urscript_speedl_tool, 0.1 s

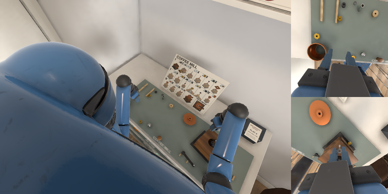R 409 718 244, 0 100 -1, 99 0 13, 16. L -69 709 451, 19 97 17, 67 0 -74, 45. Base. Camera 882, 0 84 54, 100 0 0

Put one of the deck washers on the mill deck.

speedl(in_tool([0.004, 0.002, 0.002, 0.00, 0.00, -0.04]), a=5) # right
rq_move(221) # right
speedl(in_tool([0.000, 0.000, 0.000, 0.00, 0.00, 0.00]), a=5) # left
rq_move(134) # left
set_base([0.000, 0.000, 0.00])
